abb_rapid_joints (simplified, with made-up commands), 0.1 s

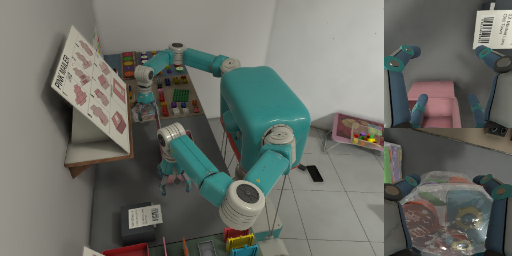R joints 78 64 -63 104 92 -88 -92, 485 -249 893, 7 7 -100, -85 52 -2, 97, tips 0 -57 123, 53 0 123, 0 53 123, -52 0 123. L joints 87 70 -63 116 103 -95 -68, 413 247 950, 0 1 -100, 71 71 1, 100, tips 0 56 123, 57 0 123, 0 -57 123, -57 0 123. Torso joints 342. Base. Camera 473 876 1721, -15 -75 -64, -98 19 0
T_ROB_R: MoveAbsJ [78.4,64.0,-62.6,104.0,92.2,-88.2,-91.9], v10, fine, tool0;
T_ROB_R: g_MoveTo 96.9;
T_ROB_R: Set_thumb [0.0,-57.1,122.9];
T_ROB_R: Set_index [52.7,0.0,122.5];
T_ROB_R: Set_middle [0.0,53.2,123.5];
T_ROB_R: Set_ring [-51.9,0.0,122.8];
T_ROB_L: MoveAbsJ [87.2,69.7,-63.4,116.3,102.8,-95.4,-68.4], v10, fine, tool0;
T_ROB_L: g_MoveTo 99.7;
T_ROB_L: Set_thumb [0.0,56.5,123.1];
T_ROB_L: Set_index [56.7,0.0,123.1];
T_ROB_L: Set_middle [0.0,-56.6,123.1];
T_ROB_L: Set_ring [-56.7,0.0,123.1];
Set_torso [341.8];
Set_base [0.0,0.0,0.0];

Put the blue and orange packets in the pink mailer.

T_ROB_R: MoveAbsJ [77.9,68.6,-62.8,113.9,93.5,-88.4,-81.7], v400, fine, tool0;
T_ROB_R: g_MoveTo 81.5;
T_ROB_R: Set_thumb [0.0,-54.9,123.6];
T_ROB_R: Set_index [49.5,0.0,122.7];
T_ROB_R: Set_middle [0.0,50.0,123.6];
T_ROB_R: Set_ring [-48.7,0.0,122.9];
T_ROB_L: MoveAbsJ [86.8,69.7,-63.6,116.5,102.4,-95.0,-68.3], v20, fine, tool0;
T_ROB_L: g_MoveTo 99.5;
T_ROB_L: Set_thumb [0.0,56.4,123.0];
T_ROB_L: Set_index [56.4,0.0,122.7];
T_ROB_L: Set_middle [0.0,-56.3,123.3];
T_ROB_L: Set_ring [-56.4,0.0,123.7];
Set_torso [345.0];
